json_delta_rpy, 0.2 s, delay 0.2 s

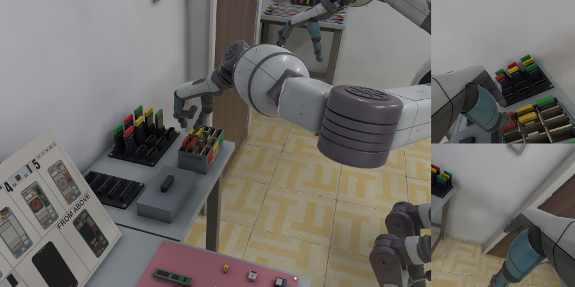R 600 -4 242, 0 0 -100, 100 0 0, 119, tips 21 -14 152, 30 130 154, 6 130 155. L 716 451 133, 10 3 -99, -91 -40 -11, 5, tips 21 -39 153, 24 -77 155, 9 -53 88. Base. Camera 84 1313 738, 45 -72 -53, -83 -55 4

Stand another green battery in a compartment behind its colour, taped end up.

{"left": {"position": {"x": 41.6, "y": -15.1, "z": 0.3}, "middle": {"middle_x": 0.0, "middle_y": -0.7, "middle_z": 1.2}}}
